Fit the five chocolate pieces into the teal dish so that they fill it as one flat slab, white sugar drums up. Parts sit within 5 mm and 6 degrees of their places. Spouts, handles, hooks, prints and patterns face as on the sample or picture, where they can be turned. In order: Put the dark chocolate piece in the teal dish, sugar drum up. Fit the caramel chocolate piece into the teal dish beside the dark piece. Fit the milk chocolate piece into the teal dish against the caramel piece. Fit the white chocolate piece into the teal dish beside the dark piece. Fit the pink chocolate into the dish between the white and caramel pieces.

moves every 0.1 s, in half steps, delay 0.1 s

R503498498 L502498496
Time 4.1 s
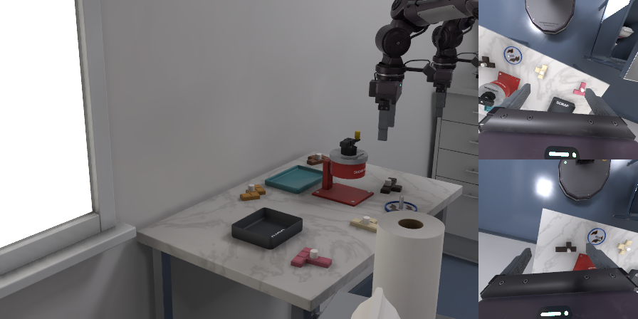C520 R647626713500600500466500406110e715524727 L587614621500600500466500406110e619528555

R503494498 L502494496
R502480496e492482499 L502480499e499484506
R500464497e492464499 L502464499e498468507
R502452499e493456498 L503452498e499458506
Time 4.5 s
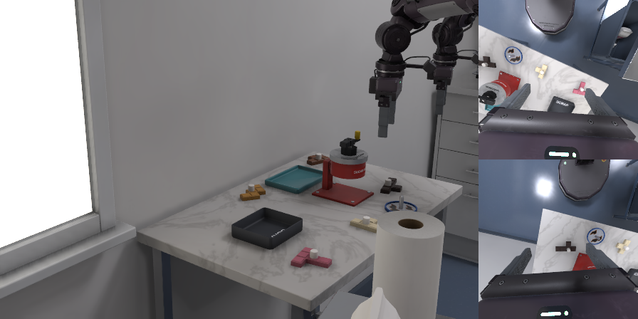C520 R647621713500600500466500406110e715520727 L587609622500600500466500406110e620524555

R503448498e496456498 L502450496e501458504
R502452496e493458498 L502454496e499460506
R502460496e492460499 L503460498e499462506
R502462499e492460499 L502462499e498464507
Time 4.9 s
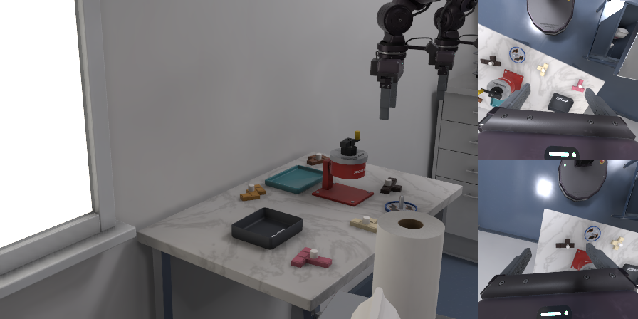C520 R647611713500600500466500406110e715510727 L587599621500600500466500406110e620514555

R502468499e490462500 L500468497e496466505
R502482499e488474501 L502484496e494478505
hold
hold
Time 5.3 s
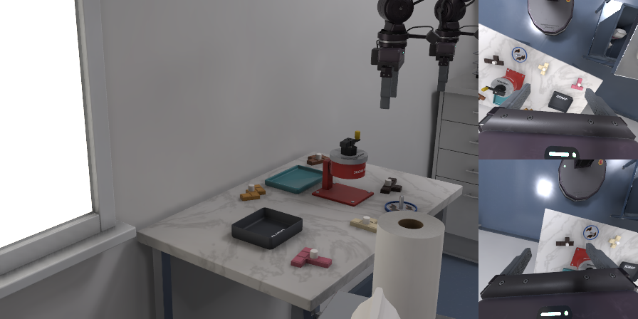C520 R647607713500600500466500406110e714505727 L587595621500600500466500406110e619509555

R502498496
hold
hold
B502501501
B507503502
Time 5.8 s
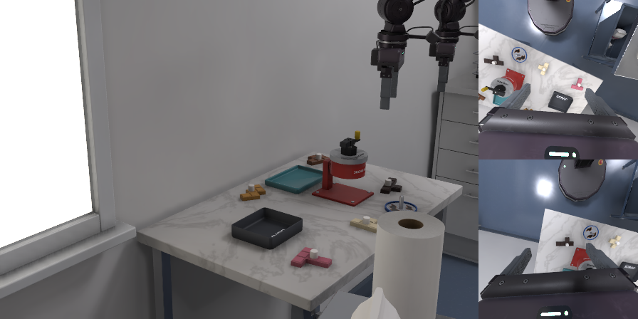C520 R647607713500600500466500406110e714505727 L587595621500600500466500406110e619509555

B514505504
B520507505
B525510507
B530512508
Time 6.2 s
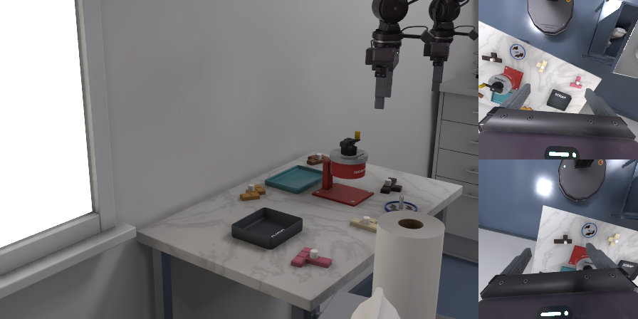C520 R639607712500600500467500406110e703505727 L580595620500600500467500406110e611509554

B534514510
B538515511
B541516512
B543517512
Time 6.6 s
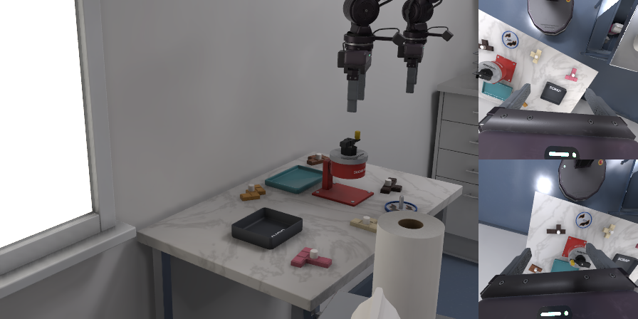C520 R618607709500600500470500405110e681505726 L562595614500600500470500405110e595509549

B545518513
B546519513
B546519513
B546518513
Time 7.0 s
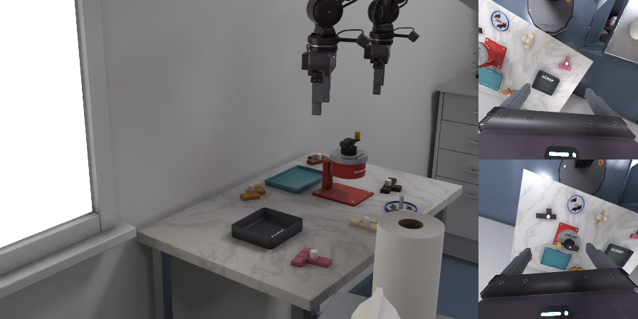C520 R592607704500600500474500403110e655505723 L540595608500600500474500403110e576509543

B545517513
B543517512
B539516511
L504498499 B536514510
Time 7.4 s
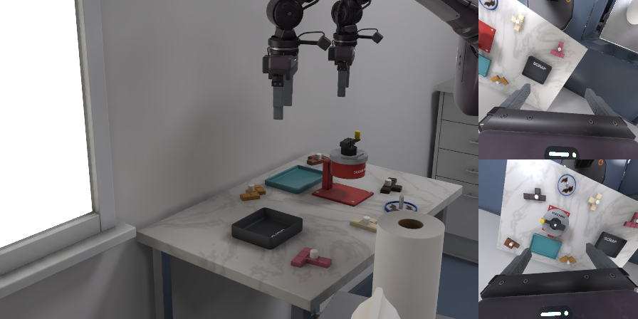C520 R567607698500600500478500403110e630505720 L519595600500600500478500403110e558509537

B531512509
B527511508
B522509506
B517506505
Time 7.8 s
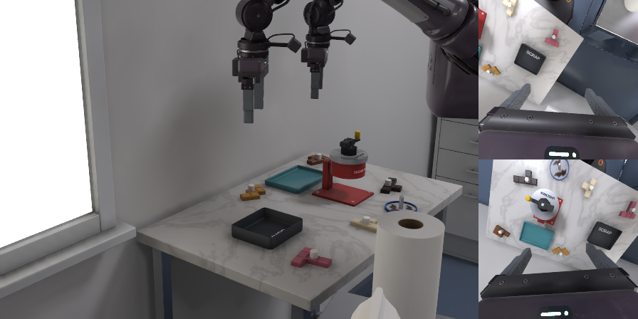C520 R551607693500600500480500402110e614505717 L505595594500600500480500402110e546509533

B511504503
hold
hold
hold
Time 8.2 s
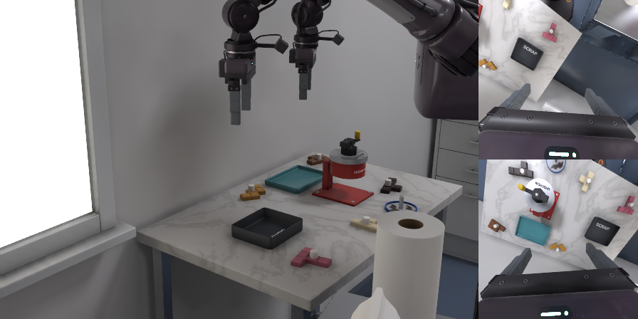C520 R545607692500600500481500402110e611505717 L500596592500600500481500402110e543509532

hold
hold
R496500498
hold
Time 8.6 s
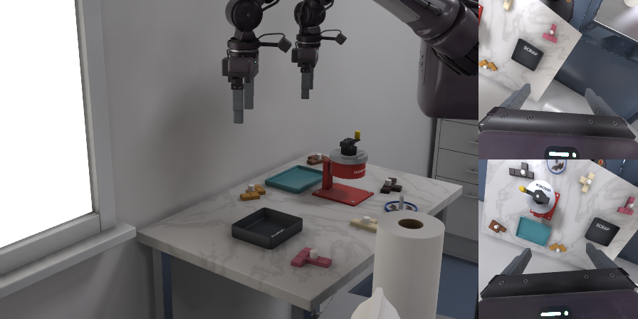C520 R546607693500600500481500402110e610505717 L502595593500600500481500402110e543509532

hold
hold
hold
hold
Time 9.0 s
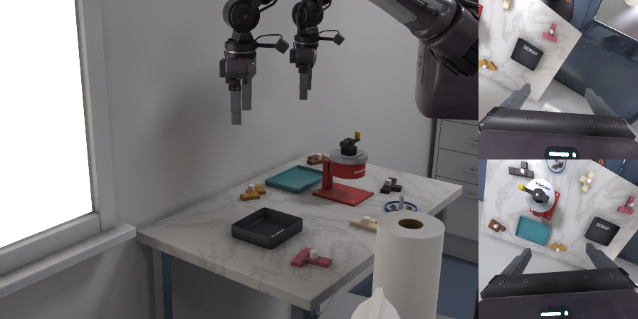C520 R546607692500600500481500402110e611505717 L501595592500600500481500402110e543509532

hold
R501500504501498502500
R504500512501496502500
R510502520502494503500
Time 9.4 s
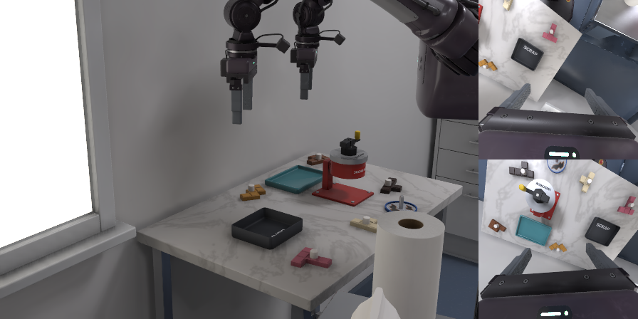C520 R546607693500600500482500402110e611505717 L501595592500600500481500402110e543509532

R514502527505490504500
R517504535506488505500e516496501
R518506539506486505500
R520508543506482505500
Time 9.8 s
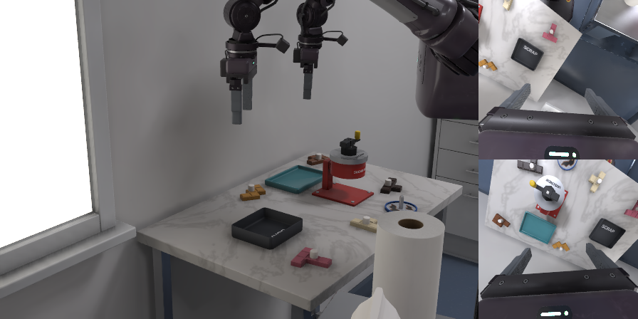C520 R549608701496600503490503401110e617506719 L501595593500600500481500402110e543509532

R525512546508480504500
R531514547509478505500e533508507
R534518544509474505500
R536522540510472503500
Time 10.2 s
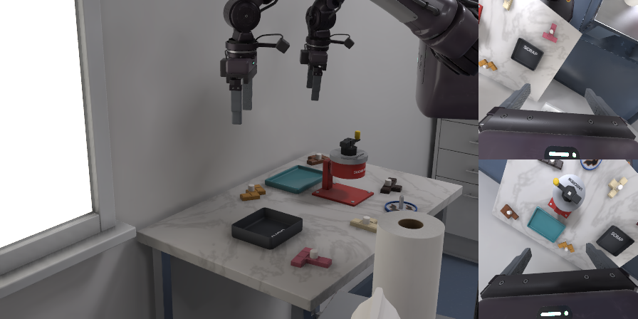C520 R554612711491599508506508401110e626508721 L501595593500600500481500402110e543509532

R540526535510470503500e536522510
R540530530510468503500e540528512
R541534524508466501500e537532512
R543538517509466498500e531532511
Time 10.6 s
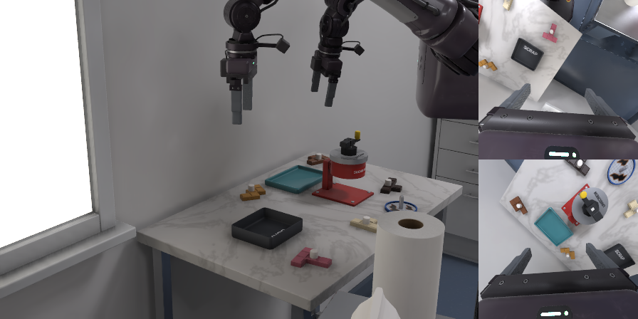C520 R562618719487598512529515406110e636514724 L501595593500600500481500402110e543509532

R544540514508468497500e529534511
R543540513505472496500e527534509
R544540511504476495500e526530508
R547540512504478495500e526530505
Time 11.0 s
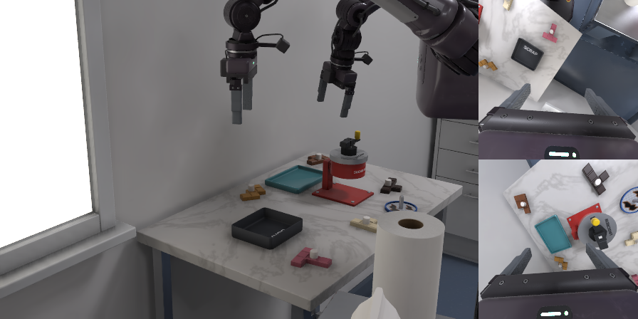C520 R571628723486598513551518416110e643520725 L501595593500600500481500402110e543509532

R549542511502482496500e528530504
R551542511501484494500e525530503
R552542508500486493500e522524503
R552542503498486494500e523526500
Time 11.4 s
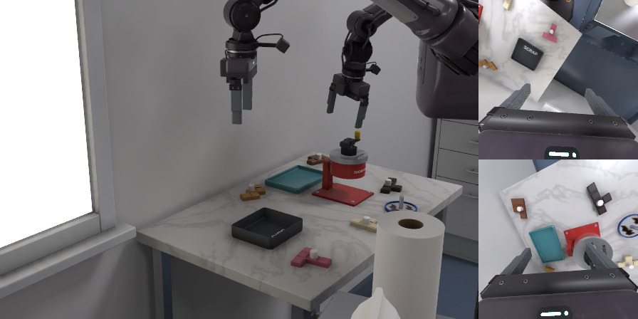C520 R583639727489599512564516425110e649525725 L501595593500600500481500402110e543509532

R549542498498486494500e521528501
R548542493498486494500e521528501
R547542489498484494500e518526501
R547542486498484494500e516526501
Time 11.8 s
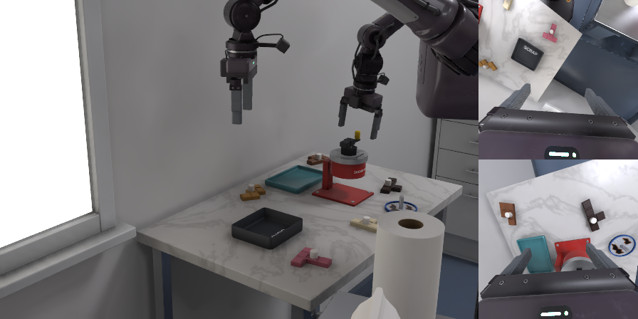C520 R592647726492599509572512431110e655530725 L501595593500600500481500402110e543509532

R544540481496484495500e513526500
R540538480496484495500e513526500
R537536479496486495500e513524500
R536532478496486495500e510522500
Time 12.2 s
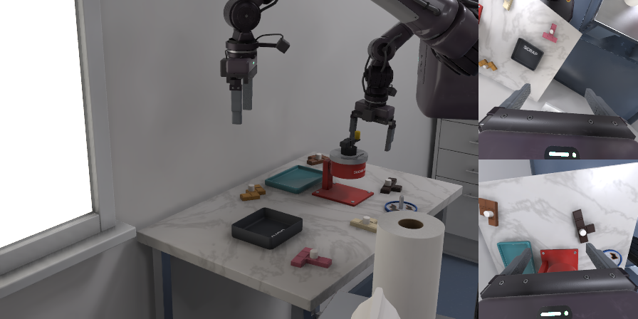C520 R601657723495600506580507441110e658535725 L501595592500600500481500402110e543509532

R533528477496486495500e506520501
R529526478498488497500e506516501
R527524479498488497500e501518502
R524520482498490497500e501514502
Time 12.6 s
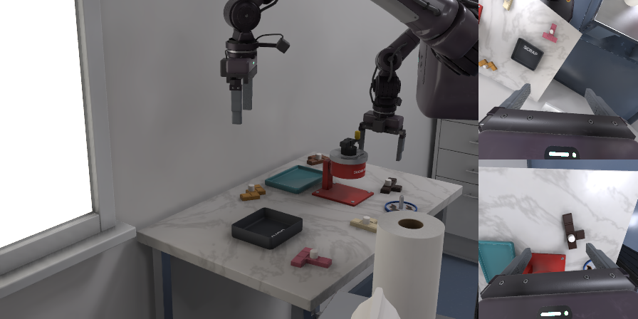C520 R608664718498600502587503450110e660539725 L501595592500600500481500402110e543509532

R519516483496492498500e503514500
R516514485496492498500e503512500
R513510487499494498500e497510502
R510506490499496498500e497508502
